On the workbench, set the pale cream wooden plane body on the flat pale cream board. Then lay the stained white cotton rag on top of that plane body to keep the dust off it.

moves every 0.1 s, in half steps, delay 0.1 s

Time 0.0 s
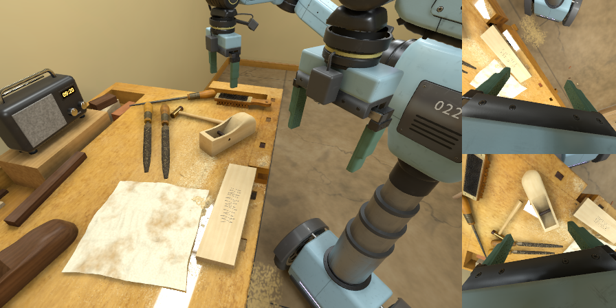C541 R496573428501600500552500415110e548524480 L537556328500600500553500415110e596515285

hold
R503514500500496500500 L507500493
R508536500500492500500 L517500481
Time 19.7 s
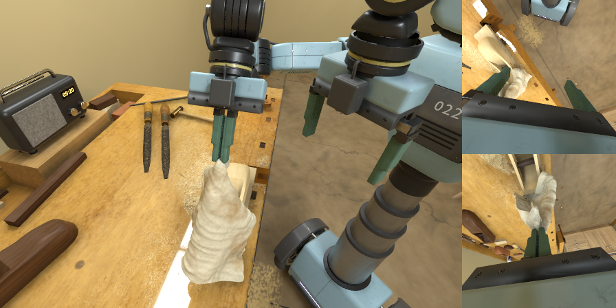C541 R498569331489588454597499476002e516558422 L541556322500600501553501415110e600515278

R520554570
R520552570504500499500e513522577
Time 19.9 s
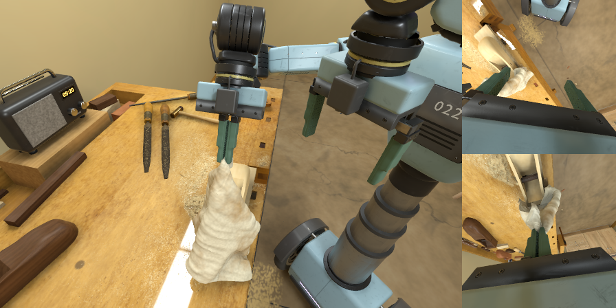C541 R500575338489589455597500475002e517562431 L541556322500600501553501415110e600515278

R518552571e518520580
R518552571e523516578
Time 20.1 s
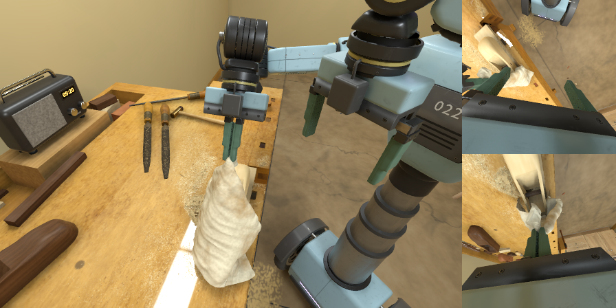C541 R502581346489589456597500475002e518564439 L542556322500600501553501415110e600515278

R518552571501500499500
R518552571504500499500
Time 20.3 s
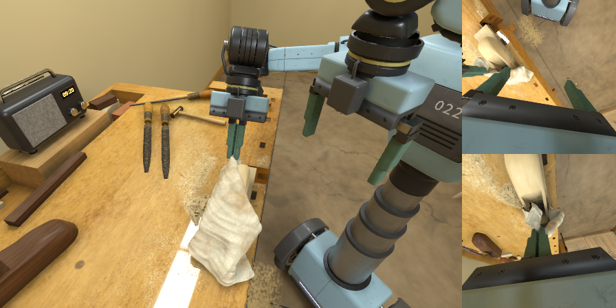C541 R504587354489589456597500475002e521566449 L541557322500600501553501415110e600515278

R519552568
R519552568
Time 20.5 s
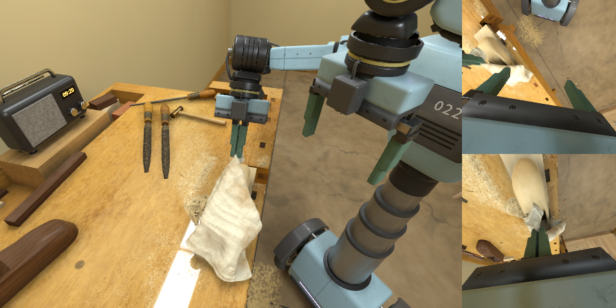C541 R506593362489590458597500475002e525567457 L541556322500600501553501415110e600515278

R519550568503498497500
R516542560504498499500
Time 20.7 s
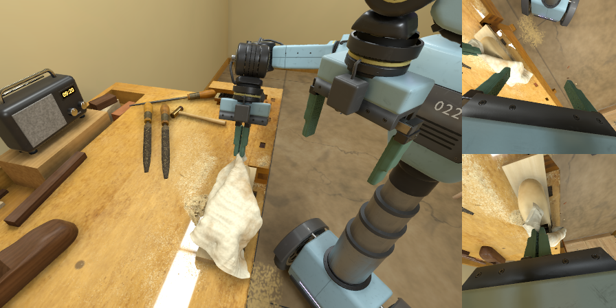C541 R508598369490590458597500475002e530567465 L541556322500600501553501415110e600515278

R512532544
R505518523
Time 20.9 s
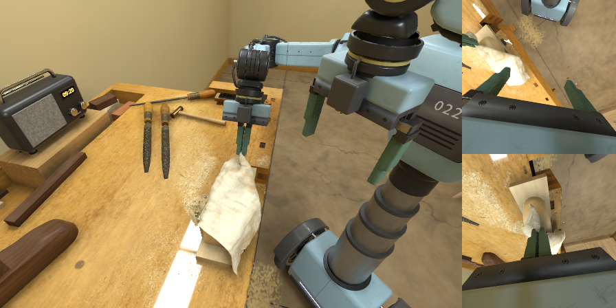C541 R509603376490591459597500476002e533565471 L542556322500600501553501415110e600515278

hold
hold
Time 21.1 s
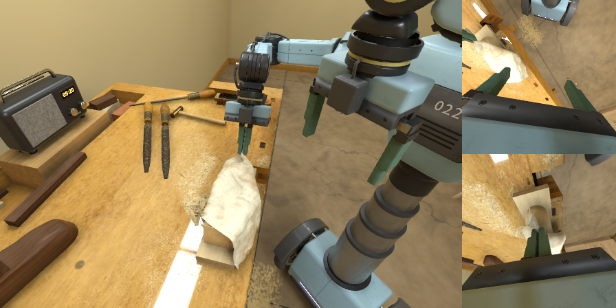C541 R510604377490591459597500476002e534565471 L542556322500600501553501415110e600515278

hold
hold
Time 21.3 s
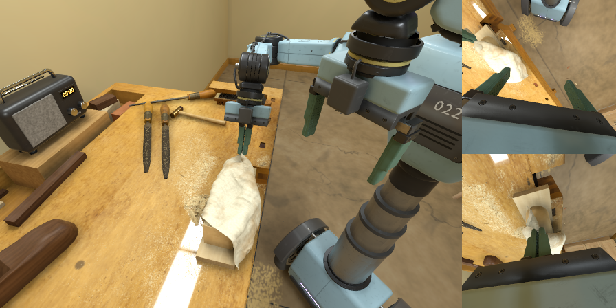C541 R510604377490591459597499476002e534565471 L542556322500600500553501415110e600515278

hold
R500500500500500500531
hold
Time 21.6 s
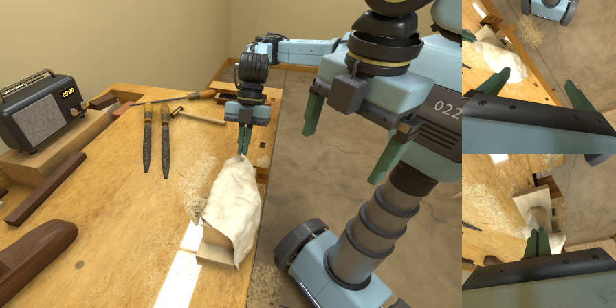C541 R510604377490591459597499476002e534565471 L541556322500600500553501415110e600515278

hold
hold
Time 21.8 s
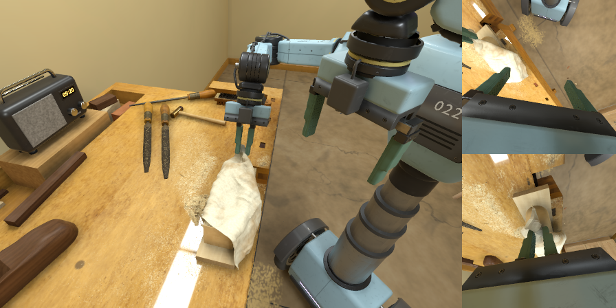C541 R510604377490591459597499476030e534565471 L542556322500600500553500415110e600515278

R500500500500500500506
R503486509
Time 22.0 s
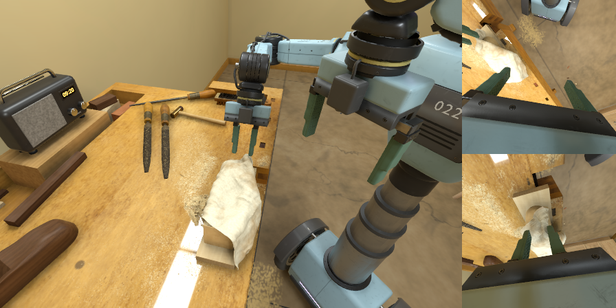C541 R510604377490591459597499476036e534565471 L542556322500600500553501415110e600515278

R505466523500500500517
R508446534
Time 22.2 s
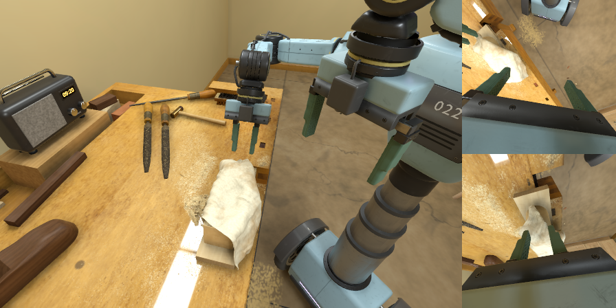C541 R510601380490591459597499476050e535563473 L541556322500600501553501415110e600515278

R511434540500500500533
R511424540
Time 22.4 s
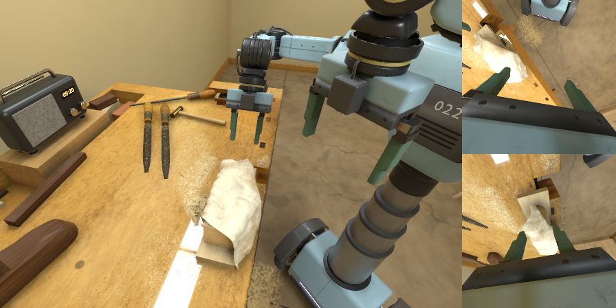C541 R511593384490591459597499476067e537560476 L542556322500600500553501415110e600515278

R511416540500500500532
R509424533
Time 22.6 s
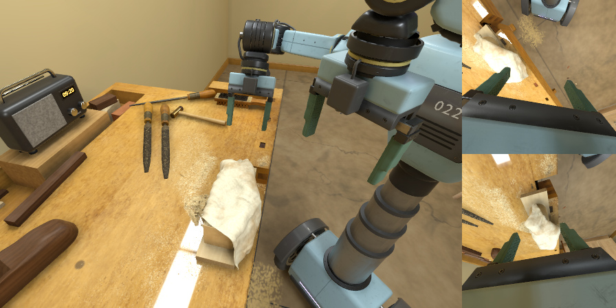C541 R512584388490591459597500476096e540556479 L541556322500600501553501415110e600515278

R507442524
R503466514
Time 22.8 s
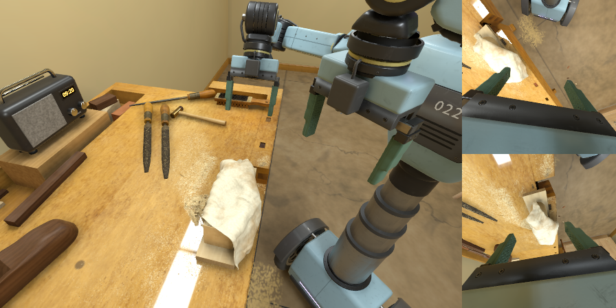C541 R513577391490591459597500476099e540554480 L542556322500600501553501415110e600515278

R500486506
hold
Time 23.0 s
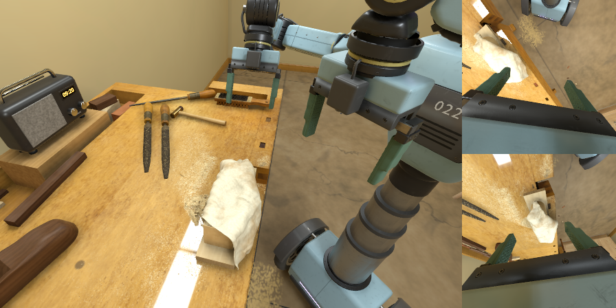C541 R513575392490591459597499476099e541554480 L542556322500600500553501415110e600515278

hold
hold
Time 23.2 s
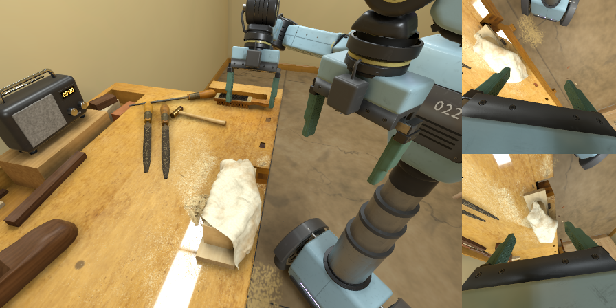C541 R513575392490591459597499476099e540554480 L542556322500600500553501415110e600515278

hold
hold
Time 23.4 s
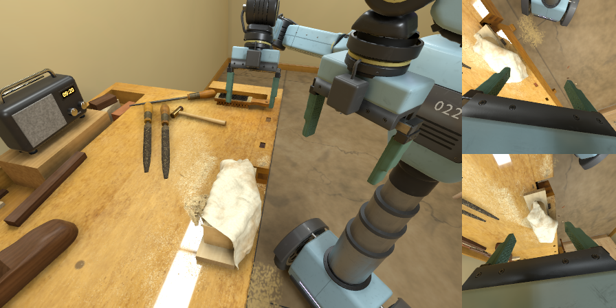C541 R513575392490591459597499476099e540554480 L542556322500600500553501415110e600515278

hold
hold
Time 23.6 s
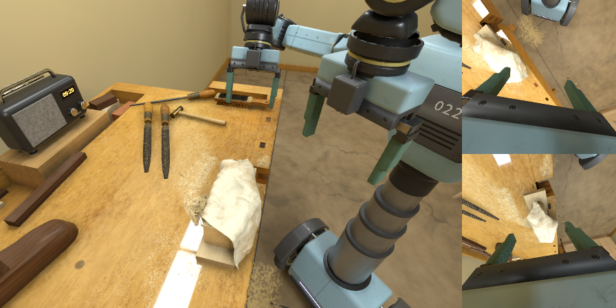C541 R513575392490591459597499476099e540554480 L542556322500600500553501415110e600515278

hold
hold
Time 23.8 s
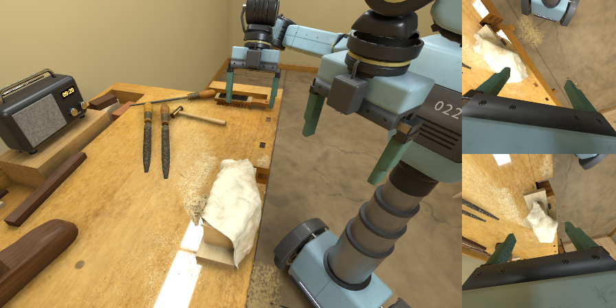C541 R513575392490591459597499476099e540554480 L542556322500600500553501415110e600515278

done
